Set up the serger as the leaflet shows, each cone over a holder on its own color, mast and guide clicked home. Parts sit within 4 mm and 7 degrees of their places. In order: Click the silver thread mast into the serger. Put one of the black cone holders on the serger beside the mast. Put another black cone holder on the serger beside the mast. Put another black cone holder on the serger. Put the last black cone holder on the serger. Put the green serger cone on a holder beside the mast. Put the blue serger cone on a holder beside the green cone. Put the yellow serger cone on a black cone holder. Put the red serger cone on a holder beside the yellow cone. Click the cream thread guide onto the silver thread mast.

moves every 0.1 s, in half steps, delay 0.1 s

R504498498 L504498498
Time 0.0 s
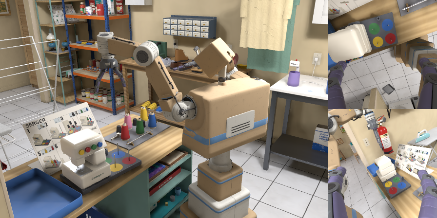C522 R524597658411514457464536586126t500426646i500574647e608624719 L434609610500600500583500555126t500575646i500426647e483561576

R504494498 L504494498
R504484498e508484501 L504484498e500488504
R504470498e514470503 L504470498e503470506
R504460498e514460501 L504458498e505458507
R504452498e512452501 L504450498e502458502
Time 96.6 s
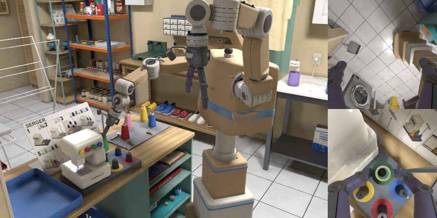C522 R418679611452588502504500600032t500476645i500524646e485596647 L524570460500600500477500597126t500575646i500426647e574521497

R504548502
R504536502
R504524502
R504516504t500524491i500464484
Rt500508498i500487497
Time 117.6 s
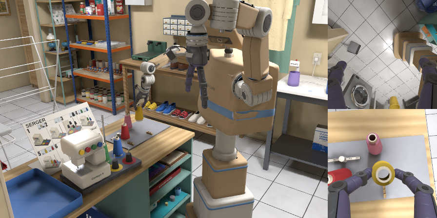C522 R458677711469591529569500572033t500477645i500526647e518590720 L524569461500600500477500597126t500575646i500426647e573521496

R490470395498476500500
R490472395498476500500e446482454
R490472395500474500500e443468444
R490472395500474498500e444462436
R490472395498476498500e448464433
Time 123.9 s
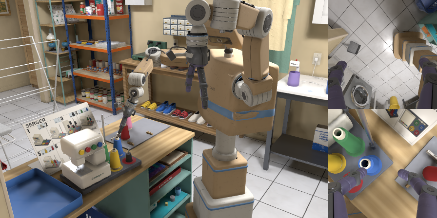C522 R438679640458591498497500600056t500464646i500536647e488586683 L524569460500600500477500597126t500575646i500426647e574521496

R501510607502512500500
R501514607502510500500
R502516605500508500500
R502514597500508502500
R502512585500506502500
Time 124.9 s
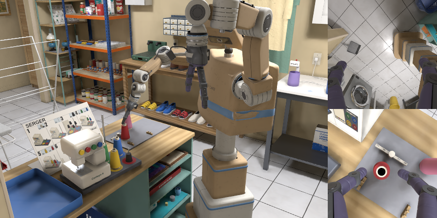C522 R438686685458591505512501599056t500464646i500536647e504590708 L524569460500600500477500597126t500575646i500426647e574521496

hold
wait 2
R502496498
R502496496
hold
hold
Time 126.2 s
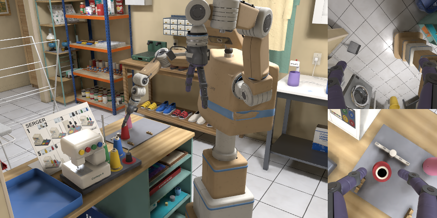C522 R438693684458591506512499599056t500464646i500536647e502593707 L524569460500600500477500597126t500575646i500426647e574521496

R504524500
R504512500
hold
hold
Rt500505500i500495500
hold
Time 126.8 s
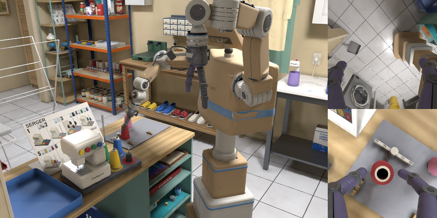C522 R438698684458591506512499599056t500464646i500536647e501596705 L524569460500600500477500597126t500575646i500426647e574521497

Ri500495500
Rt500504500i500495500
Rt500504500i500495500
Rt500504500i500495500
Rt500504500i500495500
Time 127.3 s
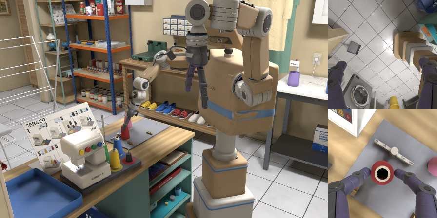C522 R438698684458591506512499599041t500471646i500528647e501596705 L524569460500600500477500597126t500575646i500426647e574521497

Rt500504500i500495500
Rt500501500i500498499
Rt500512497i500481494
Rt500523491i500465484
Rt500531485i500456475
Ri500457476
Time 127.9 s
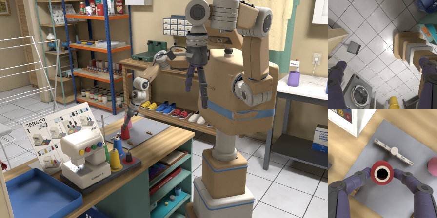C522 R438698684458591506512499599033t500475646i500524646e501596705 L524569460500600500477500597126t500575646i500426647e574521497

Rt500531486i500456476
hold
hold
R505482492500498500500
R508466481500494500500
R514454461500488500500
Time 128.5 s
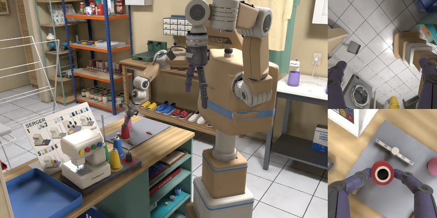C522 R438696683458591505511500599032t500476645i500524646e501596705 L524569460500600500477500597126t500575646i500426647e574521497

R520446442500484500500
R523444426500480500500
R526448418500478500500
R527452412500478498500
R525456408500478498500
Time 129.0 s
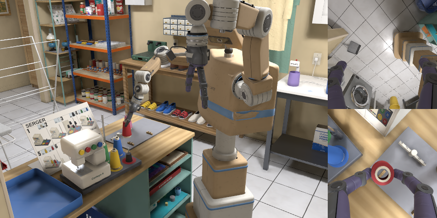C522 R444682665457590498493500600032t500476645i500524646e501589705 L524569460500600500477500597126t500575646i500426647e574521497

R525460406500478500500
R527464406500478500500
R523466408500478500500
R519470405500476500500e468480439
R516476403500478498500e469482431
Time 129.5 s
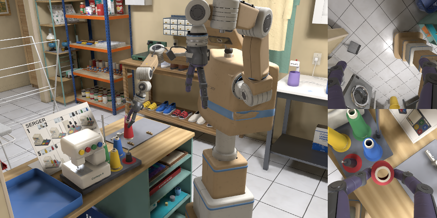C522 R450673638459591489472499596032t500476645i500524646e493585694 L524569460500600500477500597126t500575646i500426647e574521497

R510482402498480498500e471488427
R507488410498480500500
R505490426500482502500
R503494448500488500500
R503496466498492500500
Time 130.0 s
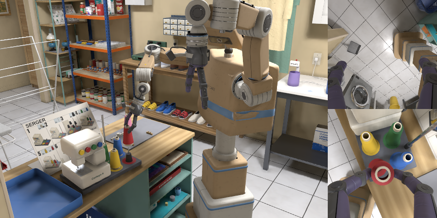C522 R451670614462591482455499589032t500476645i500524646e486581676 L524570460500600500477500597126t500575646i500426647e574521497

R501496486
hold
hold
hold
hold
hold
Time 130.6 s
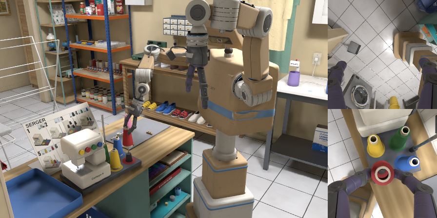C522 R451670611463591480453500588032t500476645i500524646e486582673 L524570460500600500477500597126t500575646i500426647e574521497

R502498504
hold
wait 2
R504512504
R504528504
R504542504
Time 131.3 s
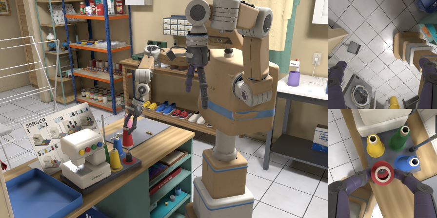C522 R451671611463591480453500588032t500476645i500524646e486583673 L524570460500600500477500597126t500575646i500426647e574521497

R504554504
R504560502
R502560502
R502550502
R504534502
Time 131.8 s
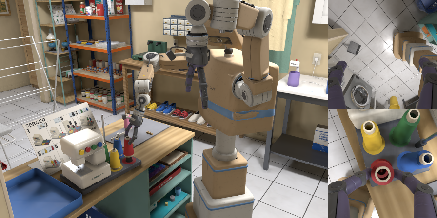C522 R451686612463591480453500588032t500476645i500524646e485593672 L524570460500600500477500597126t500575646i500426647e574521497

R504524502
R502516502t500524491i500465484
R502508502t500508498i500487497
Rt500499500i500501500
Rt500497500i500503500
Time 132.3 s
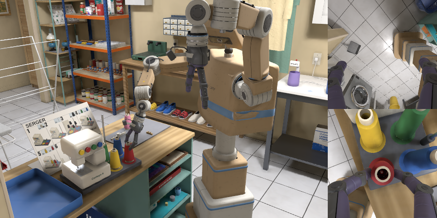C522 R451693612462591480453500588033t500475645i500525646e485597671 L524570460500600500477500597126t500575646i500426647e574521497

Rt500496500i500504500
Rt500491500i500509500
Rt500491500
Rt500495500
Ri500502500
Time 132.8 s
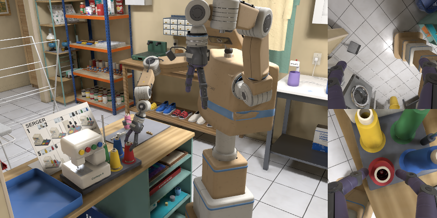C522 R451694612463591480453500588051t500466645i500533646e485598671 L524570460500600500477500597126t500575646i500426647e574521497

hold
Rt500500501
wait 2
R504478504
R507460513500504500500
R514452538500508502500
R520454562500514502500t500505500i500494501
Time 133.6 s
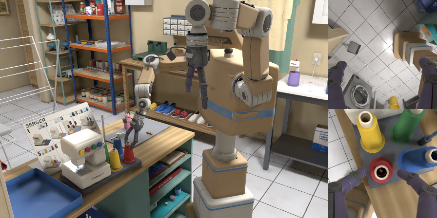C522 R452689613462591481454500589054t500464646i500535646e485595672 L524570460500600500477500597126t500575646i500426647e574521497

R512470584500518502500i500490501
R496492598498520502500t500505500i500495500
R480510603498518502500t500506500i500495500e531500569
R468522599500518502500t500506500
R460528595500518504500t500506498i500489497
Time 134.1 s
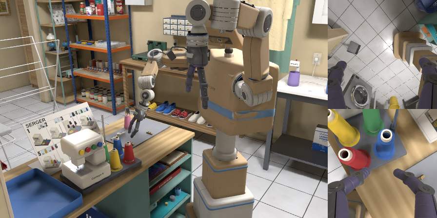C522 R452684636458590486468500595041t500470646i500528647e492591691 L524569460500600500477500597126t500575646i500426647e574521497

R461532593500518504500t500501499i500498499
R461532593500520504500i500501500
R461530591500520504500t500499501
R459530590500518504500
R459530592500516504500
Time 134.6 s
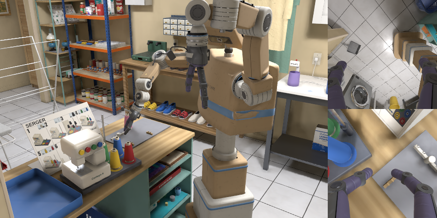C522 R441694661454588494486500599033t500474645i500524646e499596702 L524569460500600500477500597126t500575646i500426647e573521497

R459530592500516504500
R461528589500514504500
R464526581500514504500
R469522571502512502500
R479516548502508502500
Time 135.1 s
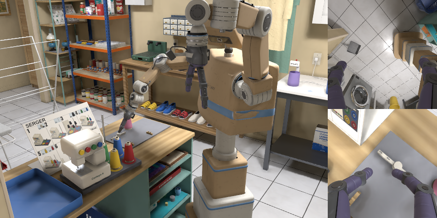C522 R429703687451587500501500600034t500474646i500525646e501602703 L524569460500600500477500597126t500575646i500426647e573521497

R487510531500506502500
R495502514
hold
R502496500
hold
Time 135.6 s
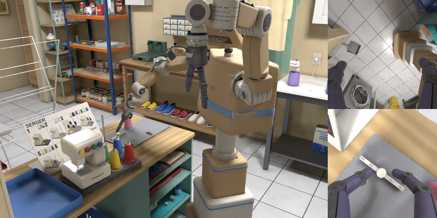C522 R425706695450587502505500600034t500474646i500525646e500605701 L524569460500600500477500597126t500575646i500426647e573521497

R502500498
R504516498
R504530498
R502534498
R502528498502500502500
R502514500
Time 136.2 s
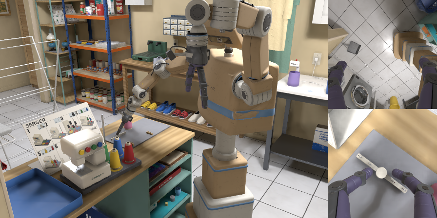C522 R425712694451587502505500600034t500474646i500525646e499610698 L524569460500600500477500597126t500575646i500426647e573521497

hold
hold
Rt500505500i500496500
hold
Rt500505500i500496500
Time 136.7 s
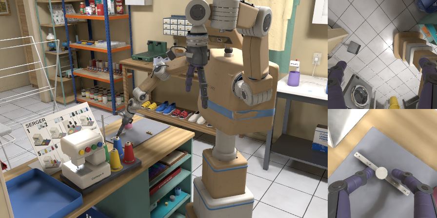C522 R425714694450586503505499600030t500477646i500523646e499612696 L524569460500600500477500597126t500575646i500426647e573521497

Rt500505500i500496500
Rt500505500i500496500
Rt500505500i500496500
Rt500501500i500499500
Rt500511495i500483493
Rt500522489i500467483
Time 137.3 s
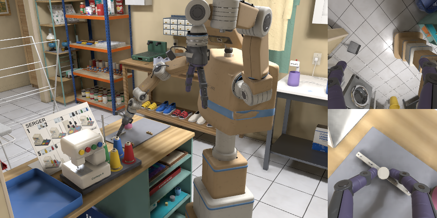C522 R425714694450586503505499600020t500483646i500519647e499612696 L524569460500600500477500597126t500575646i500426647e573521497

Rt500530482i500458473
Rt500529483i500459474
Ri500459474
hold
Rt500528484
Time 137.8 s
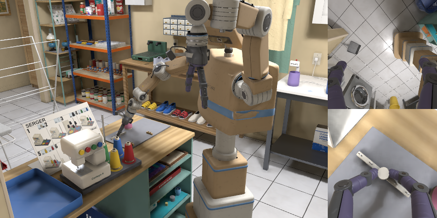C522 R425714694450586503505499600015t500486645i500517645e499612696 L524569460500600500477500597126t500575646i500426647e573521497

hold
hold
hold
R502496496
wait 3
R505480490
R508460479
R510444459
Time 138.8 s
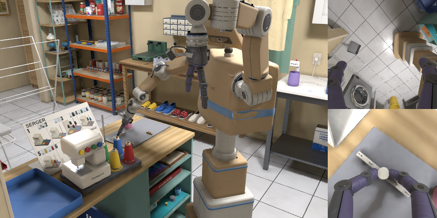C522 R425713693450586503505499600015t500486645i500517645e499610697 L524569460500600500477500597126t500575646i500426647e573521497

R514432441
R515426427498500498500e491448505
R516424421e485454492
R516422419e483458486
R516422419
